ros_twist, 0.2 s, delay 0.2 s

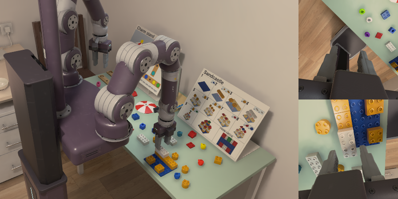R 363 -121 80, 0 2 -100, -100 -1 0, 44. L 275 282 325, 0 0 -100, 57 -82 0, 41. Base. Camera -396 -916 1057, 53 64 -56, 80 -60 7

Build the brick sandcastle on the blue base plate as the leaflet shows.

right_twist: {linear: {x: 0.000, y: 0.234, z: -0.031}, angular: {x: -0.02, y: 0.00, z: -0.03}}
right_gripper: {position: 0.044}
left_twist: {linear: {x: 0.002, y: 0.004, z: -0.001}, angular: {x: 0.00, y: 0.00, z: 0.00}}
left_gripper: {position: 0.041}
cmd_vel: {linear: {x: 0.000, y: 0.000}, angular: {z: 0.00}}
